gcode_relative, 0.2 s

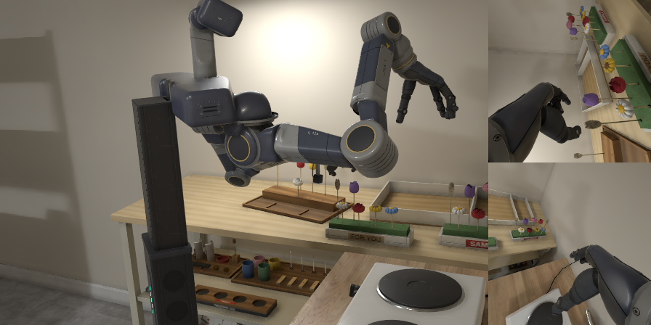R 486 -295 494, 1 1 -100, 100 -8 1, 96, tips 15 -12 123, 21 106 124, 4 106 125, -13 107 122, -28 104 102. L 526 198 228, 39 65 -66, -91 37 -17, 32, tips 15 -14 124, 15 -79 125, 6 -43 74, -10 -41 65, -22 -39 59. Base. Camera -287 -1393 743, 27 93 -25, 95 -30 -7

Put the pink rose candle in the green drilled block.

T1 G91 G1 X-0.3 Y1.0 Z0.3
T2 G91 G1 X-10.8 Y49.8 Z12.6 A0.0 B0.0 C2.2 S32.9
T2 M100 (little) 0.9 0.0 0.6
